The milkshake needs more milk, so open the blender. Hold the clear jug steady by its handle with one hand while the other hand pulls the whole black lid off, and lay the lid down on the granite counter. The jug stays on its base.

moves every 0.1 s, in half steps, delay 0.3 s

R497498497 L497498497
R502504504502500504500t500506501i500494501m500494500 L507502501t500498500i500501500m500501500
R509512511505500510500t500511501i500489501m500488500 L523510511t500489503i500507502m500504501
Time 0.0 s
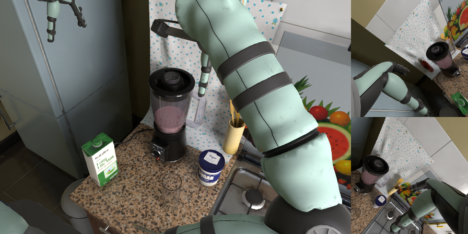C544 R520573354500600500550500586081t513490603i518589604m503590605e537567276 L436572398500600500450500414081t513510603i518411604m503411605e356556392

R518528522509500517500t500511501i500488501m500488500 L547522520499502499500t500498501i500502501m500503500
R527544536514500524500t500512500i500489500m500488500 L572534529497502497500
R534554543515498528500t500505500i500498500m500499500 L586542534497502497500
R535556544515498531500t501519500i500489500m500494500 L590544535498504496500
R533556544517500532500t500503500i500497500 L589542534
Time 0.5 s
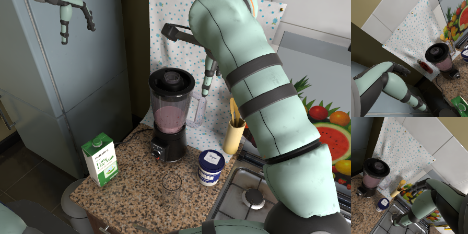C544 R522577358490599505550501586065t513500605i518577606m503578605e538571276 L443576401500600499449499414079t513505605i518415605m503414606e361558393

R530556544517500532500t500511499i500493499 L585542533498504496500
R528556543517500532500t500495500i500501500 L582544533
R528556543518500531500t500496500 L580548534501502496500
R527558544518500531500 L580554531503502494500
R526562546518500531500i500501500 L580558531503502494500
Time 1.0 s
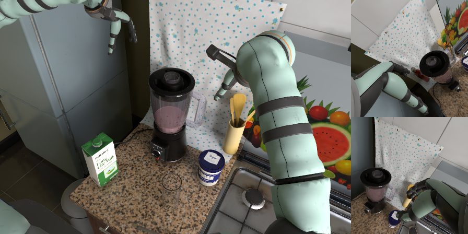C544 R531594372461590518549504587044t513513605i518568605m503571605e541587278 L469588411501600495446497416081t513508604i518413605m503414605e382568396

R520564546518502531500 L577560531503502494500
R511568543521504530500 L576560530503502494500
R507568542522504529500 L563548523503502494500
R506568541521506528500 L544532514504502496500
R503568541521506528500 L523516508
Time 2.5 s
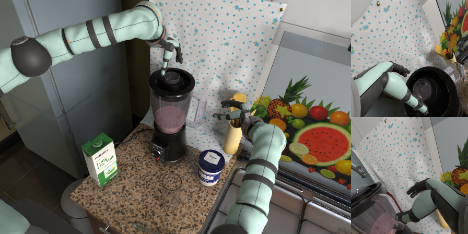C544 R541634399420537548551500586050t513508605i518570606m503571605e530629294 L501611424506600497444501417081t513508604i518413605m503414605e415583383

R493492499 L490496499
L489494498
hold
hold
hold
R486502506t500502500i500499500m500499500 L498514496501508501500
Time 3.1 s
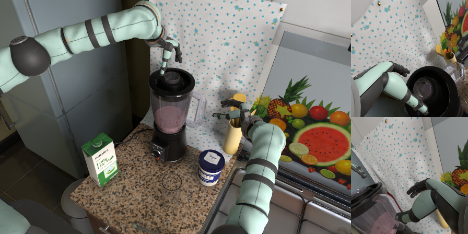C544 R540633399420537548552500586050t513508605i518570606m503571605e530629293 L500611424506600497444501417081t513508604i518413605m503414605e414583384

R474508514500498500500t500508500i500495500m500497500 L501532493504514504500
R465514520500496500500t500504500i500496500m500495500 L501540493504516507500
R461516524t500503500m500498500 L500542492504516507500
R464514521t500511498i500493499m500495499 L498538493
R467510515t500502500i500498500m500499500 L497528497
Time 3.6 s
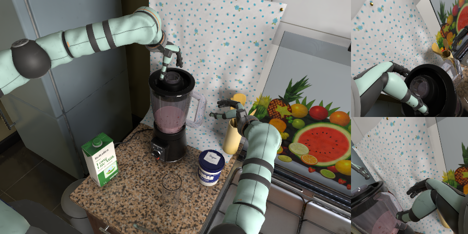C544 R537635401420537547551500586044t513512605i518568606m503569605e529630294 L501615423503600499438501421081t513508604i518413605m503414605e414585385

R471506511t500498500i500501500m500499500 L494522497500502500500
R478504509i500503500 L496516496
R486502503 L496508499500500500500
L496502499i500501500
hold
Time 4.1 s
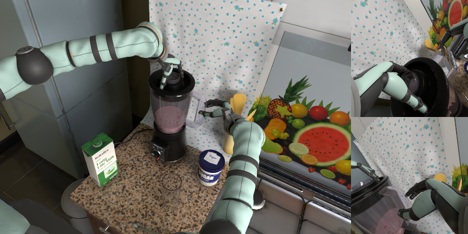C544 R529639407420537546550500587038t513515605i518565605m503566605e526633297 L501625422501600500433500425081t513508604i518413605m503414605e413590385

Rt500504500i500497500m500497500 Lt500498500m500503500
Rt500506500i500495500m500495500 Lt500494500i500499500m500506500
R497496500m500495500
Rt500505500i500495500m500495500 Lt500495500m500506501
Rt500504500i500495500m500495500 Lt500494500m500507501
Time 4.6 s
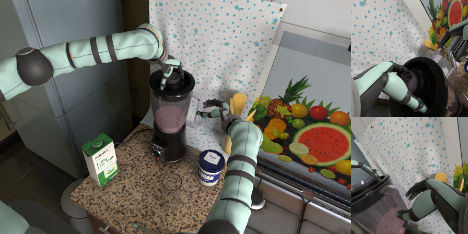C544 R528639407420537546550500587038t513514605i518564605m503564605e525633298 L501625422501600500434501425080t513507604i518414605m503414605e413591385

Rt500504500m500495500 Lt500494500
Rt500505500i500495500m500495500 Lt500494500
Rt500505500i500501500m500501500 Lt500493500m500501500
Rt500504499i500498499m500498499 Li500503501m500503501
Rt501511497i500493498m500496498 Lt500486500i500508502m500506501
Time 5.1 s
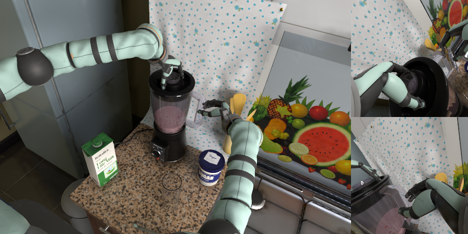C544 R528639407420537546550500587025t513520605i518558605m504558605e526633298 L501625422501600501434501425073t513499604i518413605m503416605e413591385

Rt501518494i499487496m500492497 Lt501478499i499514503m500510501
Rt502519493i499486496m500491497 Lt501477499m500511501
Lt502476498i499512502m500513500
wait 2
Lt502476497
hold
R499498499
hold
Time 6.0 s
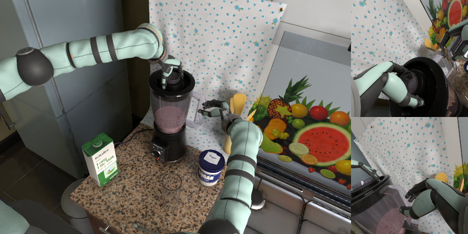C544 R528639407420537546550500587021t513523604i517556605m503557605e525633298 L501625422501600500433501425066t512495605i518417606m503416605e414591385

hold
L496496499
L496490499
L496480499
L493470499
R496496496 L494460497
L494454497
L494456497
L496464499
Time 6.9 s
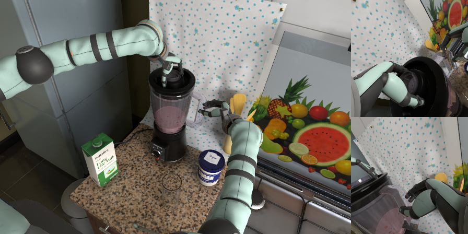C544 R528639407420537546550500587021t513523604i517556605m503556605e525633298 L501622422500600500434500425066t513495605i518417606m503417605e414589385

L497480497
hold
hold
Rt501519494
Rt500515496i500491498m500494499
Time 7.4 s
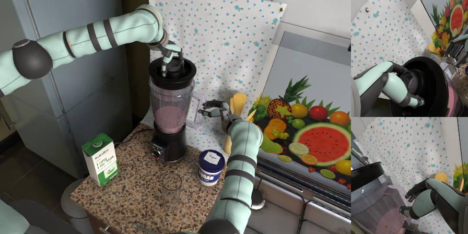C544 R528639407420537546550500587021t513523604i517556605m503556605e526633298 L501613422500600500434500425066t513495605i517417606m503417605e415584383

Rt500505499i500497499m500498499
Rt500499500i500501500m500501500 Lt500476497i500510502
Rt500499500i500501500m500501500
Rt500498500i500502500m500502500
Rt500498500i500502500m500502500
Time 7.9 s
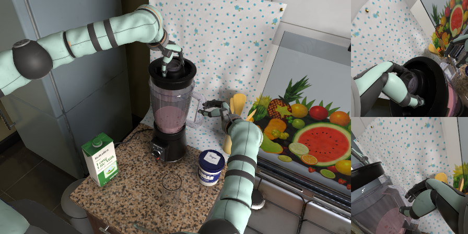C544 R528639407420537546550500587022t513522604i518556605m503557605e526633298 L501613422500600500434500425066t513495605i517417606m503417605e415584383

Rt500494500i500506500m500506500
Rt500491500i500509500m500509500
R496496499i500507500
hold
hold
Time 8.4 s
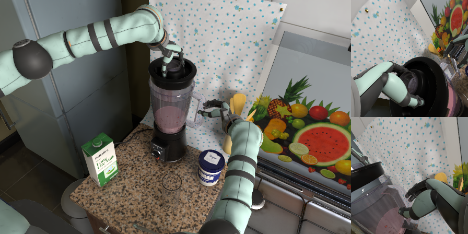C544 R528639407420537546550500587029t513519604i518560605m503560605e526633298 L501613422500600500434500425066t513495605i518417606m503417605e415584383

hold
L494494495
L485492475500502500500
L473488453500504500500
L462484429501506499500
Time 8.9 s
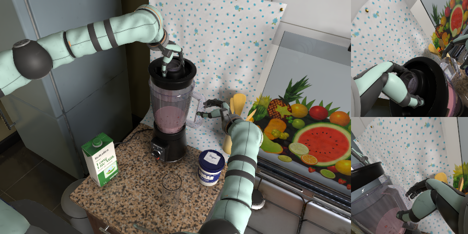C544 R528639407420537546550500587043t513511604i518567605m503568605e526633298 L501613422500600500434500425066t513495605i518417606m503417605e415584383

R497494494t500498500i500503500m500502500 L453482412501508499500
R512486478 L449482403500508500500e457486525
R527476457t500498500 L450484401499508501500
R525474433 L456496407499508501500
R511472418500498500500 L462512415499508501500
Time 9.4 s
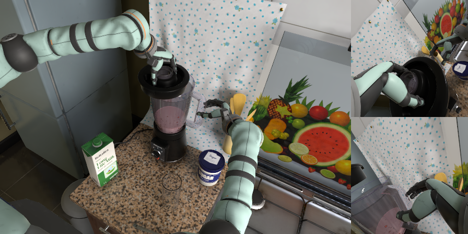C544 R529639406420537546550500587045t513511604i518568605m503569605e526633297 L493610406502600502430503429066t513495605i518417606m503417605e404585391

R487472414 L465546426497506503500
R465472418 L467572439497504503500
R452472420 L467584447497504503500
R449472422 L467586450496504502500
R454476429 L470586453
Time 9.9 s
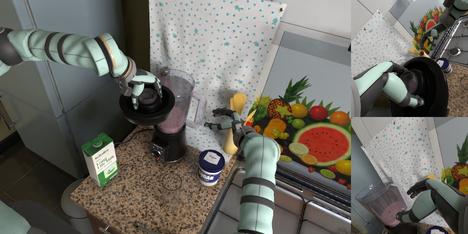C544 R532633386420538546550500587048t513509604i518570605m503570605e532633280 L483617383502600502426502433066t513495605i518417606m503417605e396583395

R461478442 L475588460e500562500
R476486467e496498472 L479594475499496501500e501566496
R491494489 L484600488499492501500
L486606495500490500500
L486602498500488500500
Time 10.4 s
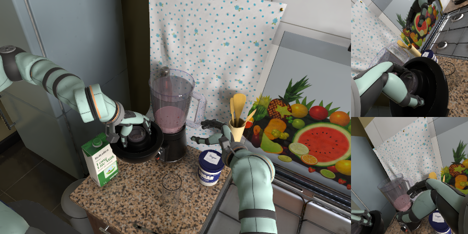C544 R521627368420538546550500587048t513509604i518570605m503570605e535631258 L476642371501600500425500434066t513495605i518417606m503417605e394597397

L484602496500488500500t499476497i499510501m502512500
L483600495501488499500
L486600495501488499500
L486600495501488499500
L487598496501490499500e499556475
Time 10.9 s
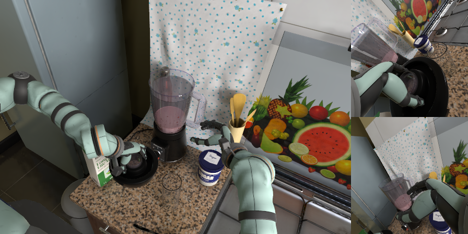C544 R521627368419538546549500587048t513509604i518570605m503570605e534631257 L473671370500600499432500427066t512495604i518418606m504416605e394615394

L489592498500490500500t502476497i499508502e501548473
L490576499e501540476
L494556500e501528482
L496540499e502518489
L497524500
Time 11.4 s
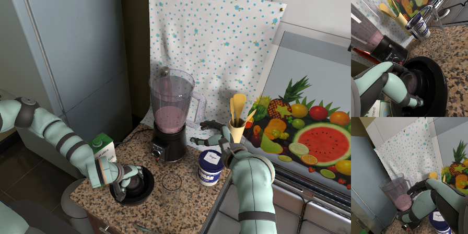C544 R521627368419538546549500587048t513509604i518570605m503570605e534631257 L470696369500600500439500421066t511495604i518418606m504416605e393632387

L497514500
L497506500
L497502500
hold
hold
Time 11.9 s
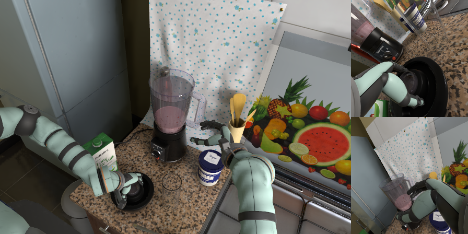C544 R521627368419538546549500587048t513509604i518570605m503570605e534631257 L470708369500600500440500420066t512495604i518417606m504416605e393637384

hold
hold
Lt502476497m499512500
R497496500
hold
hold
L497496500500500500500
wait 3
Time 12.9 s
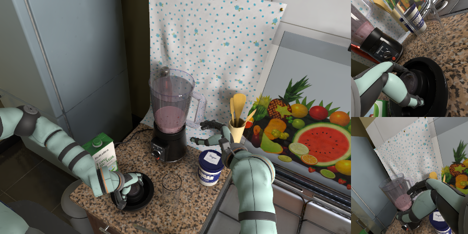C544 R521627368419537546549500587048t513509604i518570605m503570605e534631258 L470708369501600500439501420066t512495604i517417606m503416605e393637384

Lt501480498i500508501m501510500
Lt500492500i500503501m500504500
Lt500501500i500499500m500499500
L499498499t500501500i500499500m500499500
Lt500501500i500499500m500498500
Lt500501500i500499500m500497500
Lt500503500m500495500
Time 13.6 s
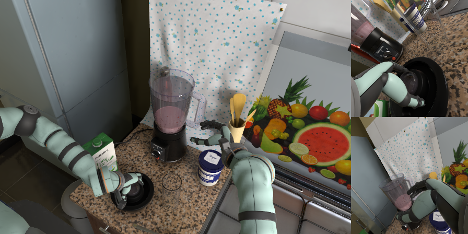C544 R521627368419538546549500587048t513509604i518570605m503570605e534631257 L470708369500600500439500420070t513497604i517414605m503416605e393637384

Lt500511499i500498499
Li500498499
Lt500506499m501499500
L497496500t500501500
L497486500
L497472500
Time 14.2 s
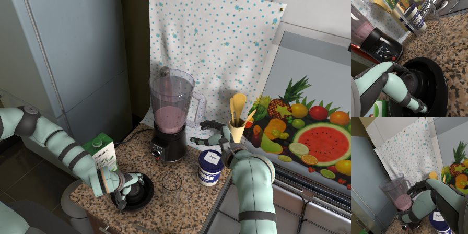C544 R521627368419537546549500587048t513509604i518570605m503570605e534631257 L470708369500600500439500420081t513507604i517412605m503411605e394637384

L497456500t500502499
L497444500
L500426503e502464521
L504408507t500501500e505452524
L506400508e506450522
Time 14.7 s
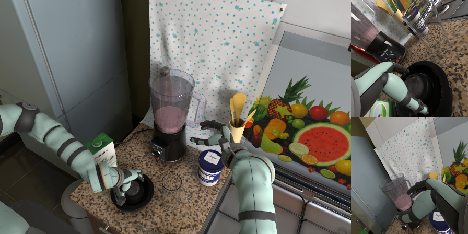C544 R521627368419537546549500587048t513509604i518570605m503570605e534631257 L470701369501600500439501420081t513509603i517411604m504410605e393635385

L506398508e508446521
L505396510e509442520
L506396508e512440517
L504408507
L503422506
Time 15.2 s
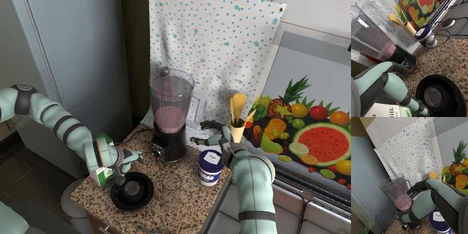C544 R521627368419537546549500587048t513509604i518570605m503570605e534631257 L472676371501600500439501420081t513510603i517411604m504410605e394623391

L502450504
L499480501
hold
hold
hold
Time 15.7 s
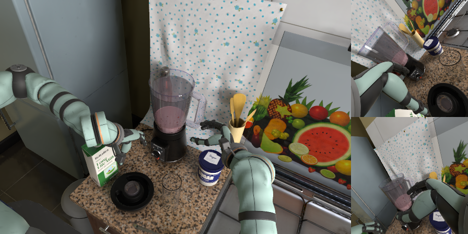C544 R521627368419537546549500587048t513509604i518570605m503570605e534631257 L473657373500600500439500420081t513510603i517411604m504410605e395610395

L497496497
hold
hold
hold
hold
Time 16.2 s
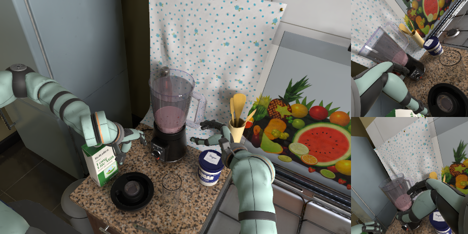C544 R521627368419538546549500587048t513509604i518570605m503570605e534631257 L473657373500600500440500420081t513510603i517411604m504410605e395609395

hold
hold
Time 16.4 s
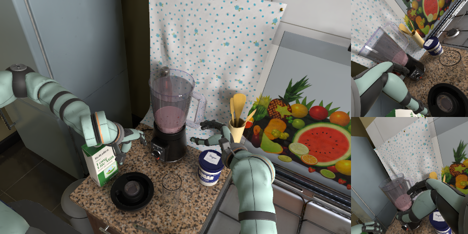C544 R521627368419537546549500587048t513509604i518570605m503570605e534631257 L473657373500600500439500420081t513510603i517411604m504410605e395609395

hold
hold
hold
hold
hold
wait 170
done
